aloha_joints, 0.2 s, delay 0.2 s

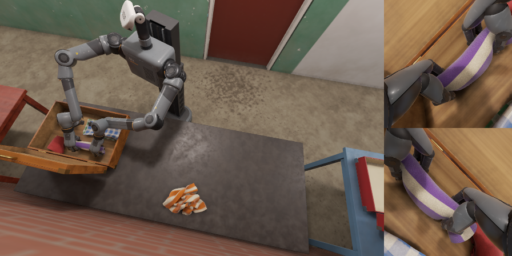R joints 83 53 -114 82 79 -10 29, 702 -190 800, 5 3 -100, 85 52 6, 18, tips 17 28 123, 25 63 125, 6 63 124, -14 58 121. L joints 69 22 -87 78 32 -68 94, 651 -50 803, 5 2 -100, -99 -12 -5, 18, tips 16 -29 124, 25 -62 125, 6 -64 124, -14 -58 121. Torso joints 617. Base. Camera 633 631 1999, -35 -18 -92, -52 85 3
[1.212, 0.385, -1.521, 1.356, 0.563, -1.193, 1.646, 0.19, 0.016, -0.029, 0.124, 0.025, -0.062, 0.125, 0.006, -0.064, 0.124, -0.014, -0.058, 0.121, 1.455, 0.931, -1.991, 1.423, 1.379, -0.183, 0.510, 0.19, 0.017, 0.028, 0.123, 0.025, 0.063, 0.125, 0.006, 0.063, 0.124, -0.014, 0.058, 0.121, 0.617, 0.000, 0.000, 0.000]

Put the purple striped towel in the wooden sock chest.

[1.208, 0.379, -1.524, 1.349, 0.558, -1.189, 1.648, 0.17, 0.016, -0.031, 0.123, 0.025, -0.061, 0.125, 0.006, -0.064, 0.124, -0.014, -0.057, 0.121, 1.450, 0.927, -1.991, 1.416, 1.381, -0.179, 0.506, 0.18, 0.017, 0.029, 0.123, 0.025, 0.063, 0.124, 0.006, 0.063, 0.124, -0.014, 0.057, 0.120, 0.617, 0.000, 0.000, 0.000]
